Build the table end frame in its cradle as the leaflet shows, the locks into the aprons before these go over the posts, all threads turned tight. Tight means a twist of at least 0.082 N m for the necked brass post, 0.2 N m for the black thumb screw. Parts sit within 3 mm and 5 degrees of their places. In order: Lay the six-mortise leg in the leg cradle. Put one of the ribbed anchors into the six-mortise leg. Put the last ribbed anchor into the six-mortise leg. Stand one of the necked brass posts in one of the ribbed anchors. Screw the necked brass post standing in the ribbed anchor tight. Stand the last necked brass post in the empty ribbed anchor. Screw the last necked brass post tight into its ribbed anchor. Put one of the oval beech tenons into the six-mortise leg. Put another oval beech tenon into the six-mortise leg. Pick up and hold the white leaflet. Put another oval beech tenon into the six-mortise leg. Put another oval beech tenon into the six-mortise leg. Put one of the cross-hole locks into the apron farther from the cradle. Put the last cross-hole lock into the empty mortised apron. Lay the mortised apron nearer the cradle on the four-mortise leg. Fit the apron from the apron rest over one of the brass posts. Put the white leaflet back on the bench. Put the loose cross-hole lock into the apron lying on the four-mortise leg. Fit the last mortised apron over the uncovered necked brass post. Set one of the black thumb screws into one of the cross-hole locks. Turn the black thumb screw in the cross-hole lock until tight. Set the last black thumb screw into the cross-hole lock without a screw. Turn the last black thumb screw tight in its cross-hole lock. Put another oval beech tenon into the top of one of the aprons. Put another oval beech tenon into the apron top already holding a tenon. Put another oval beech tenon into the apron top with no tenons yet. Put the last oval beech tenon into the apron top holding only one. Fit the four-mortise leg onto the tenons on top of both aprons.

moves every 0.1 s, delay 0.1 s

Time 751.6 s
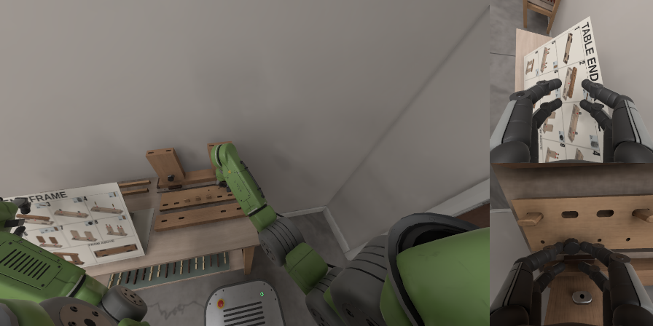C548 R482658363495597525402500482022t519482648i518521647m482518647r482482647e527617285 L352601291438571535497454589029t518523647i518477647m482477647r482522646e435614245

Ri500500499m500495500r500505500
Rm500495500r500505500
Rm500495500r500505500
Rm500495500r500505500
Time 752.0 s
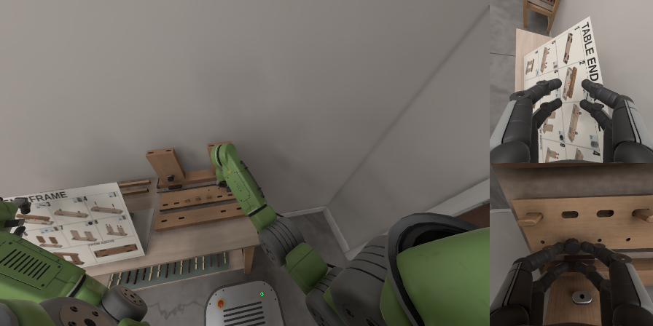C548 R482658363495597525402500482024t519482647i518522647m482512647r482488647e527617285 L352601291438571535497454589029t518523647i518477647m482477647r482522646e435614245

Rm500495500r500505500
Rm500495500r500505500
Rt500511496i500484495m500486493r500515493
Rt500522490i500469485m500472481r500528481
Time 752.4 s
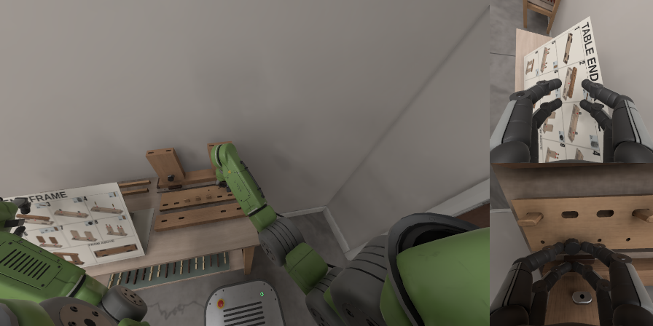C548 R482658363495597525402500482024t519482647i518522647m482507647r482493647e527617285 L352601291438571535497454589029t518523647i518477647m482477647r482522646e435614245

Rt500529484i500459476m500463470r500537470
R501496499m500464472r500536472
R501492499t500526486i500464480m500467476r500534476
R501486500t500520491i500472487m500474484r500526484
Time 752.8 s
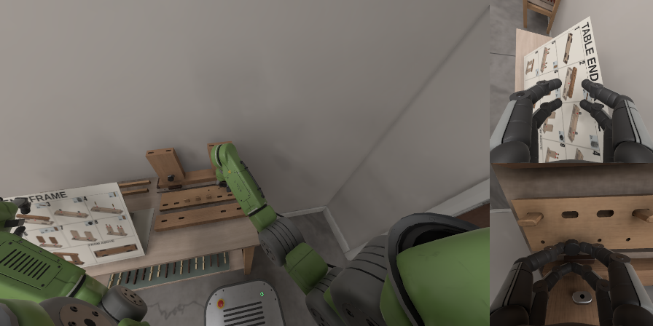C548 R482657363495597525402500482018t519484645i518519645m482505645r482495645e527616285 L352601291438571535497454589029t518523647i518477647m482477647r482522646e435614245

R502483499500498499500t500513495i500481493m500483491r500517491
R507483495503487493500
R512487491506475487500i500481493m500483491
R516491492507467481500t500515494i500479492m500481490r500520489
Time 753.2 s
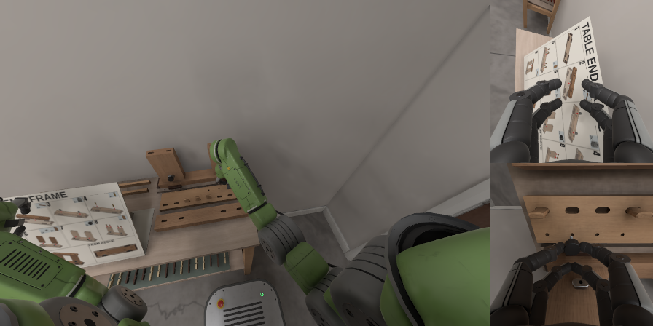C548 R483651362497596527403504475019t519484646i518519646m482505645r482495645e527614285 L352601291438571535497454589029t518523647i518477647m482477647r482522646e435614244

R517495497507463477500t500518492i500475489m500477486r500523486
R516498502505462474500t500521490i500471486m500473483r500527483
R516500505503462472500t500524488i500467483m500470480r500530479
R515501506501463471500t500526486i500464480m500467476r500534476
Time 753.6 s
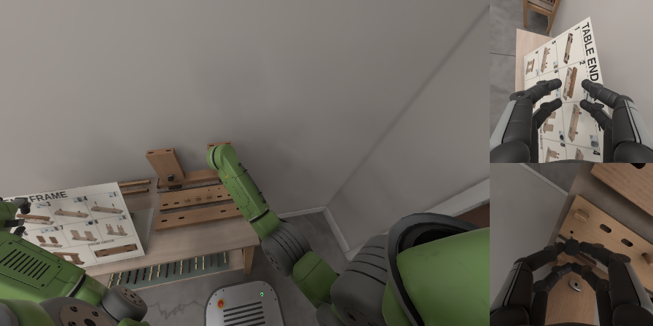C548 R489649362509592538433534434019t519484646i518519646m482505645r482495645e528613280 L351601291438571535497454589029t518523647i518477647m482477647r482522646e435614245

R516501507500465470500t500528484i500460477m500464473r500536473
R515501507500466469500
R515501507499466468500t499527485
R514500506499467466500e502498492
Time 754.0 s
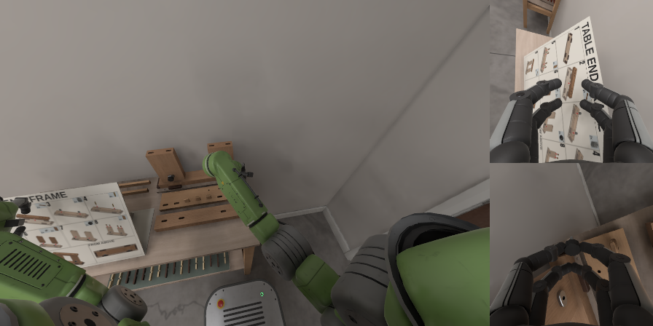C548 R496649365526584547492551414018t519485645i518519646m482505645r482495645e529611277 L352601291438571535497454589029t518523647i518477647m482477647r482522646e435614245

R513500504500469465500e503498490 Le498502501
R511498503501471464500
R510498500502472463500
R506495497503473463500
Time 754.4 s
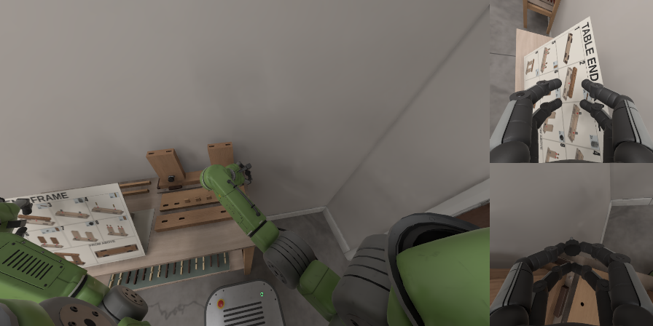C548 R501650368539568562553538424018t518485645i518519646m482505645r482495645e530612274 L351602291438571535497454589029t518523647i518477647m482477647r482522646e434616245

R503494494504473462500
R498492492504475462500e512512482
R495492491503476461500e512511483
R490494490502477460500
